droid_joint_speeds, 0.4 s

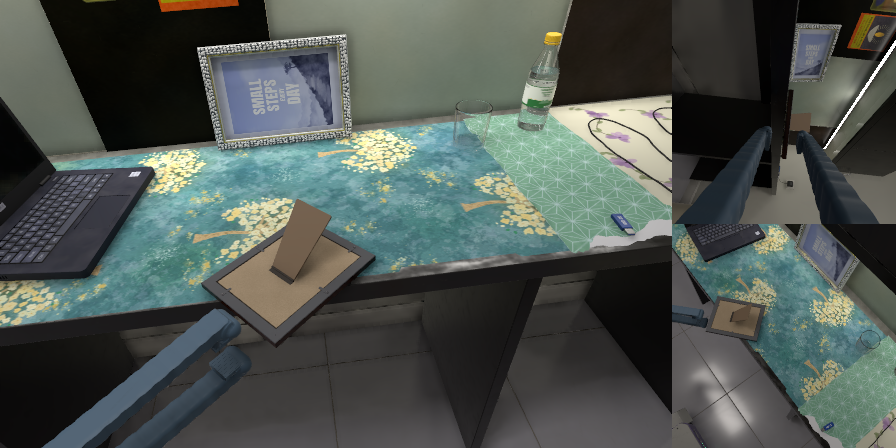R joints -60 88 79 -73 94 78, 664 321 2, 68 -73 -1, 0 -1 100, 56. Torso joints 271. Camera 309 185 481, 78 -6 -63, -12 -99 -5

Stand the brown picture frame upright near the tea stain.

[0.07, -0.02, -0.01, -0.05, 0.00, -0.03, 0.70, 0.000]
